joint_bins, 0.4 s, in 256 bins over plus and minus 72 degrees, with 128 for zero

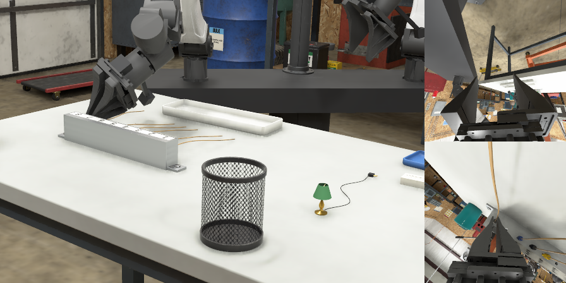R joints -15 48 70 21 131 1, 572 -550 29, 30 -76 -57, 62 61 -49, 8. L joints 37 -8 118 43 61 -32, 270 68 109, 4 -62 -78, 97 21 -13, 75. Camera 1857 -494 389, -95 13 -30, 12 99 3

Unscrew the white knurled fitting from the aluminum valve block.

134 140 116 130 151 110 10 128 128 128 128 128 128 255
